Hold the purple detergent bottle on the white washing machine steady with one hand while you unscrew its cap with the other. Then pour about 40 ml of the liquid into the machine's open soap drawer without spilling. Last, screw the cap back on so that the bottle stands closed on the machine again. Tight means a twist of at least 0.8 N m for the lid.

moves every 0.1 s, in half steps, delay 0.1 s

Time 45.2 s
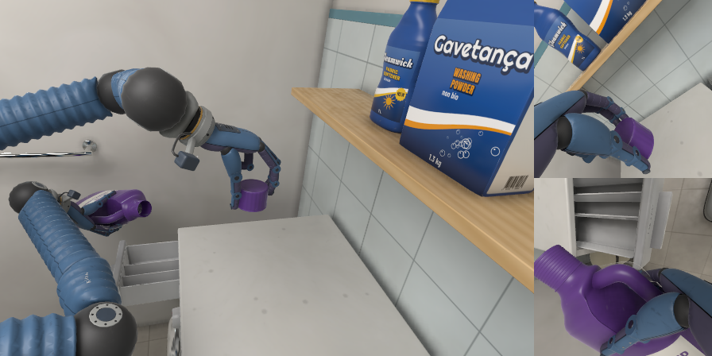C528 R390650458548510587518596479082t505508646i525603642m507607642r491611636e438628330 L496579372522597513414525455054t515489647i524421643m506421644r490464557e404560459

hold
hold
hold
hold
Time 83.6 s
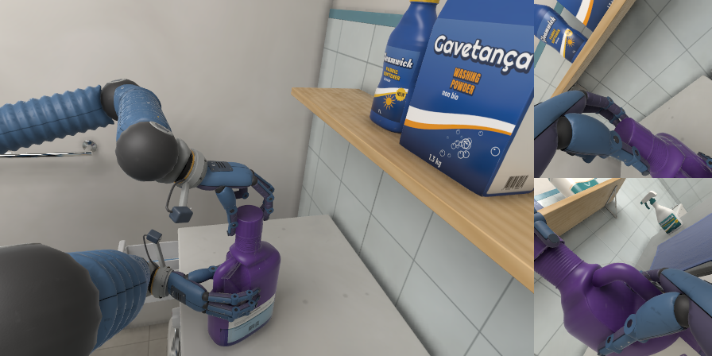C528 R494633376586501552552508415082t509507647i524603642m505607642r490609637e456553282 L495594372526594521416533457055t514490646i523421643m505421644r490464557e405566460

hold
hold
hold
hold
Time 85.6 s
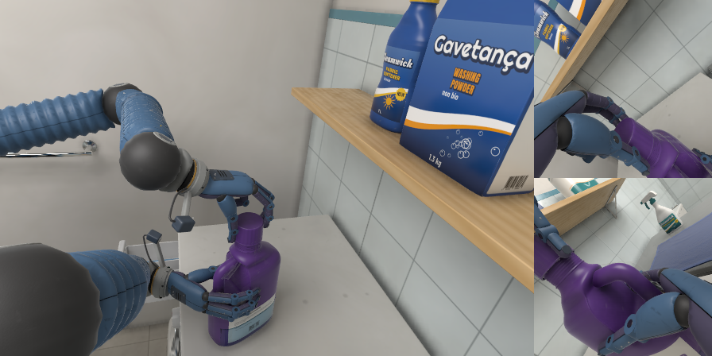C528 R494633376586501552552508415082t509507647i524603642m505607642r489609637e456553282 L496599372525595521415532457055t514491646i523421643m505421644r490464557e405569461

L496508499
L499508497
L499506497
L497504497
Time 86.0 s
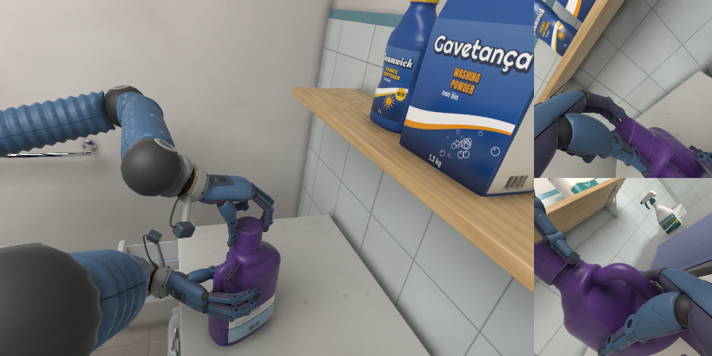C528 R494633376586501552552508415082t509507647i524603642m505607642r489609637e456553282 L496602372525595520415532457055t514491646i523421643m505421644r490464557e405570461

L496502499e501500498
L496502499
hold
R499494497 L499496497
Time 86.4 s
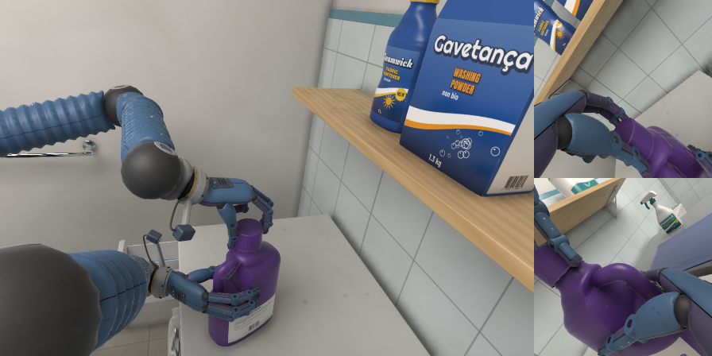C528 R494633376586501552552508415082t509507647i524603642m505607642r489609637e456553282 L496603372526594520416532457055t514490646i523421643m505421644r490464557e405570461

Rt509552495
hold
R496494499500500500500
hold
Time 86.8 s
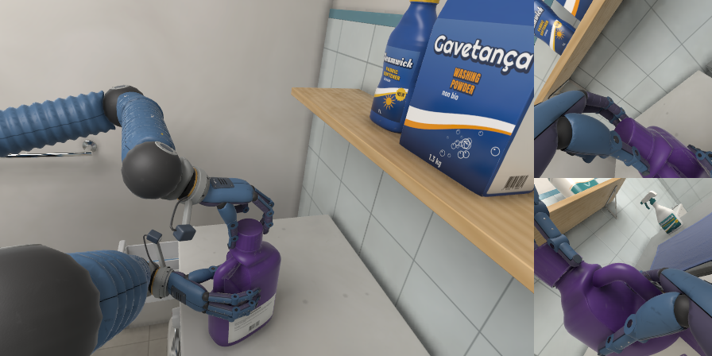C528 R495633376586501552552508415082t509507647i524603642m505607642r489609637e456553282 L496603372525595520415532457055t514491646i523421643m505421644r490464557e405570461

hold
L496498499500512500500
L496498500500526500500
R498496499 L496500505500544500500
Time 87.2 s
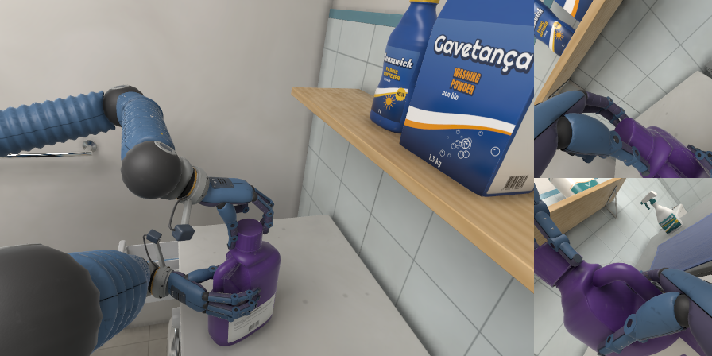C528 R494633376586501552552508415082t509507647i524603642m505607642r489609637e456553282 L496603372526595520414532460055t514490646i523421643m505421644r490464557e405570462

L495500507500560500500e451526565
L495502509499576502500e435528580
R499498497 L496502509497588501500e432534577
L499502508497588501500e438534566
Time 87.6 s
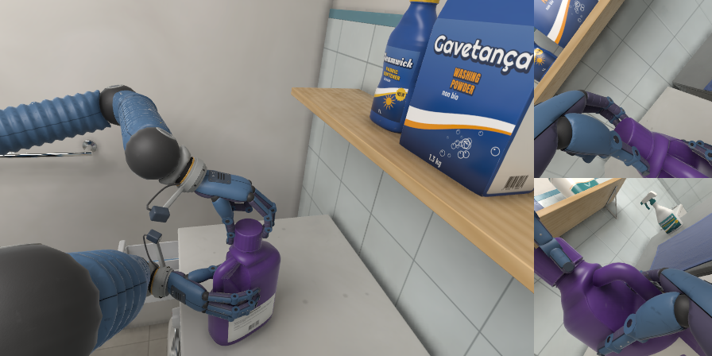C528 R494633376586501552551507415083t510507647i524603642m505607642r489609637e456553282 L495603373531595509405531498055t514490646i523421643m505421644r490464557e395573474

Re503510499 L499502508497582501500e452516548
Rt505552495 L502502505497574501500e467506530
R500496494 L505502504497568501500
L504502501497564501500
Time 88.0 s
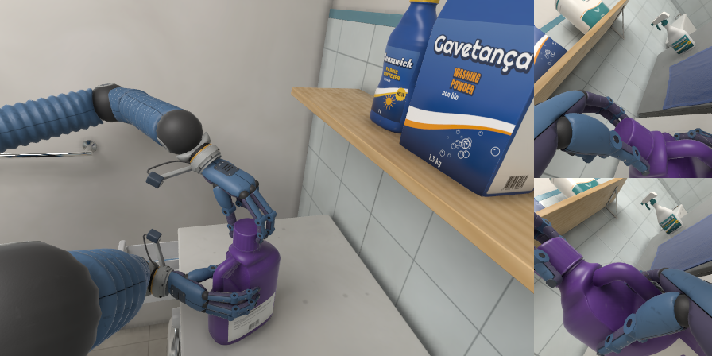C528 R494633377586501552551507415083t510507647i524603642m505606642r489609637e456553282 L495603374529595490420530552055t514490646i523421643m505421644r490464557e384575485

L506502502497564501500e516572491
L506502502497568501500e540612468
L506500502497572501500e555630446
L506502500497580501500
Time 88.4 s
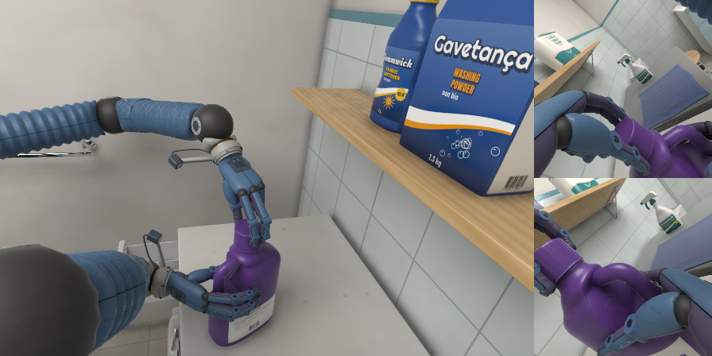C528 R494633376586501551551507414083t509507647i524603642m506607642r490609637e456554282 L496603374521595477452530582055t514490646i523421643m505421644r490464557e387588484

L507502498499588502500
L506500496499584502500
L505500493499572502500
L503500493499554502500
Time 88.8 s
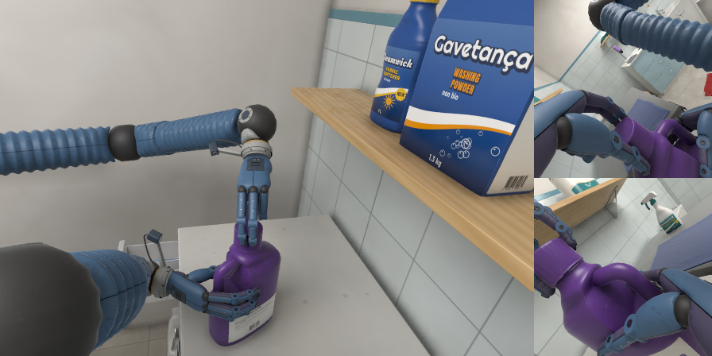C528 R494633376586501552551507414083t509507646i524603642m506607642r490609637e456553282 L497603375504595469506531595055t514490646i523421643m505421644r490464557e400601468

R498496499 L502500494500538500500
L499500497500522500500
L497500497
hold
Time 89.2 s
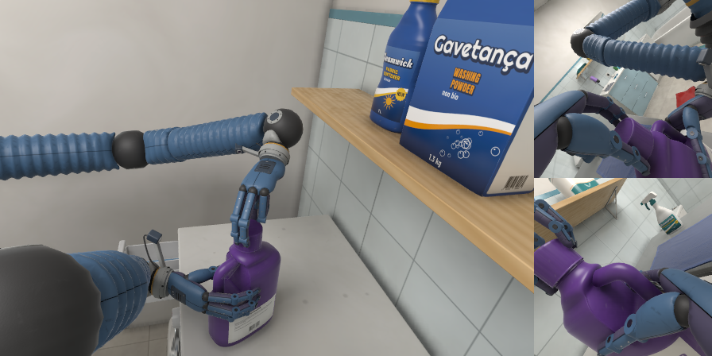C528 R494633376586501551551507414083t509507646i524603642m506607642r490609637e456553282 L498603375494595469533532589055t514491646i523421643m505421644r490464557e408601458

hold
L499496497
hold
hold
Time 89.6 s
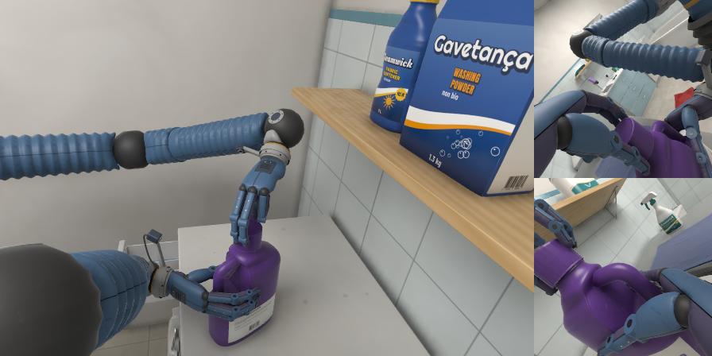C528 R494633376586501551551507414083t509507646i524603642m506607642r490609637e456553282 L498603375494595469534531589055t514491646i523421643m505421644r490464557e408601458

R497496497
Lt502465499i498523494m501522493
Lt501490501i499507499m500507499
Lt500500501i500499500m500499500
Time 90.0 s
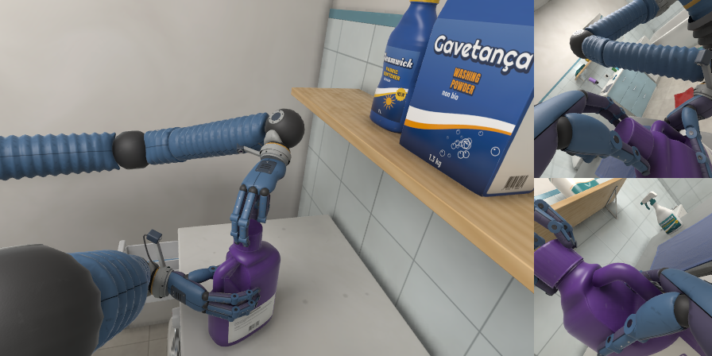C528 R494633376586501552551507415083t509507646i524603642m506607642r490609637e456553282 L498603375494595469534531589055t514491646i523421643m505421644r490464557e408601458

Lt500502502
Lt500501499i499500500
Lt500502498i499499500m500500499
Lt500502498i500497500m500497500
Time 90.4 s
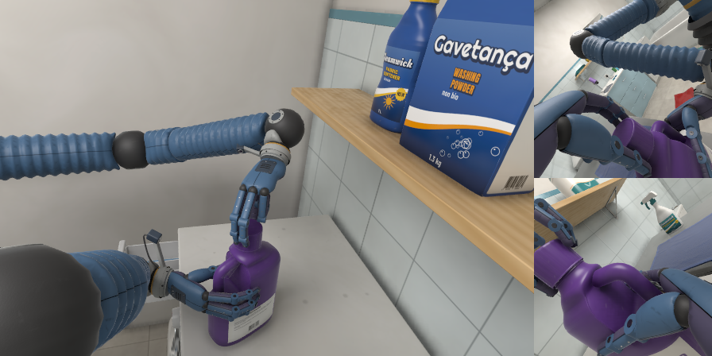C528 R494633376586501552551507415083t509507646i524603642m506607642r490609637e456553282 L498603375494595469534531589060t514493647i523419643m505419645r490464557e408601458

Lt500513498i500491499m501491499r500502504
Lt501522496i500486499m501487498r500502506
Lt502522496i500490499m501488498r501502506
Lt501513497i501496499m501495498r501501507
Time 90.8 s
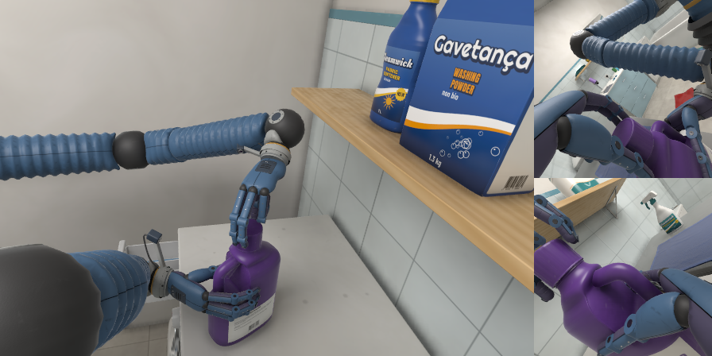C528 R494633376586501552552507415083t509507646i524603642m506607642r490609637e456553282 L498603375494595469534532589082t514507644i523410643m506411644r490466561e408601458

Lt500503500r501502506
L497498497500496500500m500501500r500502506
L495498496502478501500t500498500
L493498495504454501500t500497499
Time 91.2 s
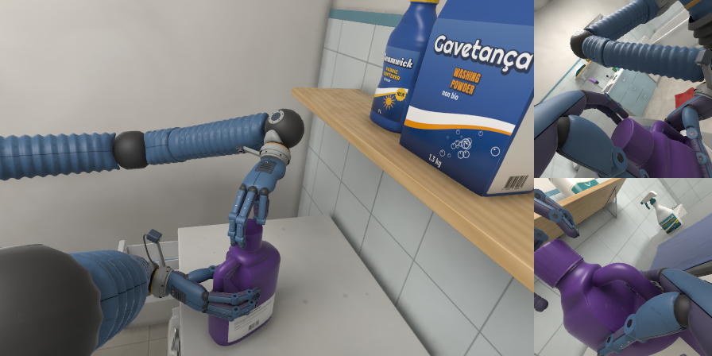C528 R494633376586501552552507415083t509507647i524603642m506607642r490609637e456553282 L498603375494595468533532589097t515518642i524406642m507405642r492468569e408601458

L489496496504430501500t500497499e444506573
L486496497503416499500t500497499e434494584
L488494498503412499500t500498500e433478579
L490494494502414501500t500498502e443462564
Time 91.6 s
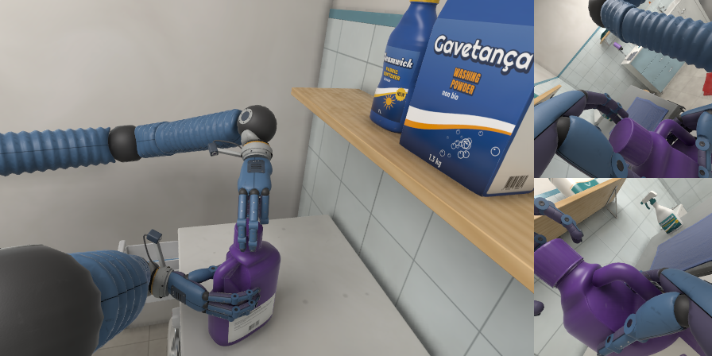C528 R494633376586501552551507415083t509507647i524603642m506607642r490609637e456553282 L497604374507596472489529595093t515514641i524406642m506406642r491469570e397601472

L491494490500420500500t500498503e456452547
R500496496 L494494489500424500500t500499502e468450533
L494494489500426500500t500499501e486468514
L494496489502428501500e503480497
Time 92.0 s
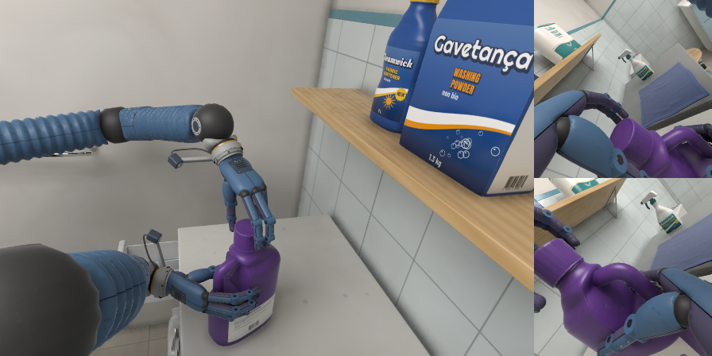C528 R494633376586501552552507415083t509507647i524603642m505607642r490609637e456553281 L496603374520596481437527573092t515512644i524406642m506406642r491469570e387590483

L495496492502426501500
L497494490500418500500
L498494489500410500500
L501494487502408501500e561470436
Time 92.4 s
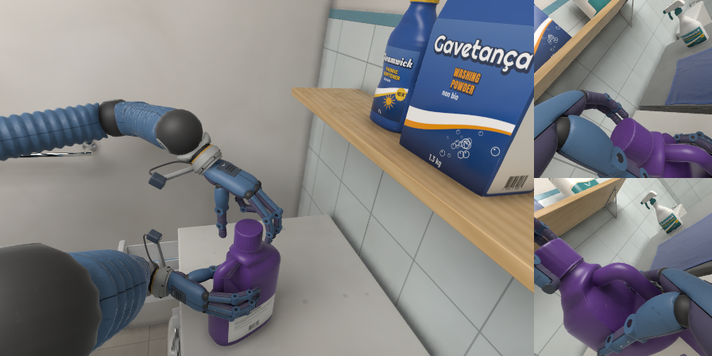C528 R494633376586501552552507415083t509507647i524603642m505606642r490609637e456553282 L496603373526596494408527528091t515512644i524406642m506406642r491469570e390585481

L501492487502408501500e569466420
L500494489502422501500e561476425
L499494491502444501500i500502500m500501500e544484442
L499496497502468501500t500495498i500505500m500505500
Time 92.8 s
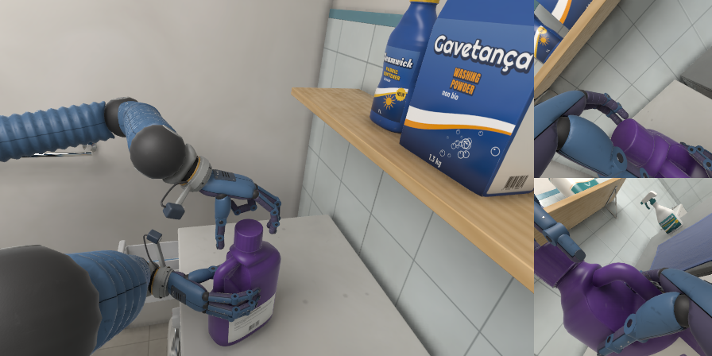C528 R494633376586501552552508415083t510507647i524603642m505606642r490609637e456553282 L496602372524597509409526468091t515512644i524406642m506406642r491469570e402579467

Li500506500
R496498500 L496502499i500506501m500505500
Li500505501m500505500
Li500505500m500505500
